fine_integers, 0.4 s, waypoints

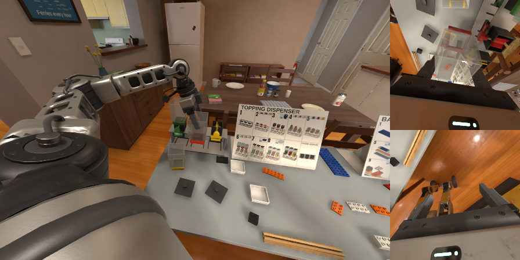R 271 -260 260, 0 0 -100, 0 -100 0, 110. L 432 370 278, 20 -28 -94, 82 58 1, 76. Base. Head 45 38. Camera 101 61 579, 56 56 -61, 71 -71 0
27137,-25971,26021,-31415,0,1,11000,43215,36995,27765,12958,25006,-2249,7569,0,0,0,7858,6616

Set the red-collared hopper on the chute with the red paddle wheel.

27148,-25976,26015,-31413,2,5,11000,53138,43578,31946,12966,25012,-2264,6571,2,-2,-3,7854,6618
